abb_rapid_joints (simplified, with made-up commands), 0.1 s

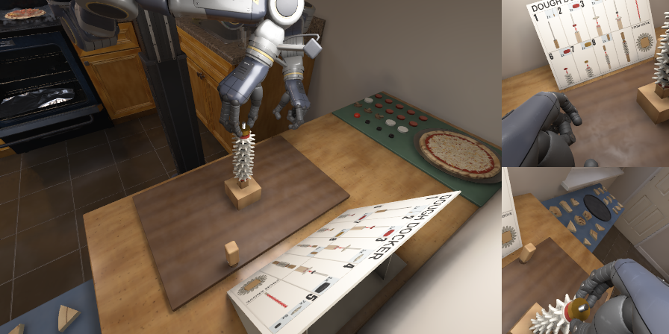R joints -13 112 -115 54 98 -113 137, 520 -7 279, 0 0 -100, 17 -98 0, 23, tips 16 28 124, 24 67 126, 6 64 124, -10 43 56, -22 42 51. L joints 79 81 -100 120 63 -44 56, 440 193 158, 0 -41 -91, -100 0 0, 30, tips 16 -16 107, 16 -78 108, 6 -44 74, -10 -40 66, -22 -39 59. Torso joints 585. Base. Camera 878 -225 584, -57 39 -72, 55 84 2
T_ROB_R: MoveAbsJ [-12.8,112.3,-114.8,54.5,98.1,-112.8,136.9], v10, fine, tool0;
T_ROB_R: g_MoveTo 22.6;
T_ROB_R: Set_thumb [16.1,27.7,124.3];
T_ROB_R: Set_index [24.0,66.6,125.8];
T_ROB_R: Set_middle [5.7,63.9,124.5];
T_ROB_R: Set_ring [-9.7,42.7,56.0];
T_ROB_R: Set_little [-21.8,41.9,50.6];
T_ROB_L: MoveAbsJ [79.4,80.5,-100.4,120.3,63.2,-44.4,56.3], v10, fine, tool0;
T_ROB_L: g_MoveTo 29.5;
T_ROB_L: Set_thumb [16.1,-16.2,107.0];
T_ROB_L: Set_index [16.2,-77.8,107.6];
T_ROB_L: Set_middle [6.0,-43.6,74.2];
T_ROB_L: Set_ring [-9.7,-40.5,66.0];
T_ROB_L: Set_little [-21.6,-39.4,59.2];
Set_torso [584.8];
Set_base [0.0,0.0,0.0];

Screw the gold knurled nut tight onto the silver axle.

T_ROB_R: MoveAbsJ [-6.8,112.4,-107.7,65.7,89.1,-108.2,127.3], v500, fine, tool0;
T_ROB_R: g_MoveTo 27.7;
T_ROB_R: Set_thumb [15.1,24.7,124.3];
T_ROB_R: Set_index [24.0,69.6,125.8];
T_ROB_R: Set_middle [5.7,67.9,124.5];
T_ROB_R: Set_ring [-9.9,42.0,55.9];
T_ROB_R: Set_little [-21.1,41.1,50.9];
T_ROB_L: MoveAbsJ [79.3,80.5,-100.3,120.3,63.1,-44.5,56.3], v10, fine, tool0;
T_ROB_L: Set_thumb [15.7,-16.1,106.9];
T_ROB_L: Set_index [15.8,-78.1,107.7];
T_ROB_L: Set_middle [6.0,-43.7,73.4];
T_ROB_L: Set_ring [-9.8,-40.5,65.4];
T_ROB_L: Set_little [-21.5,-39.3,59.3];
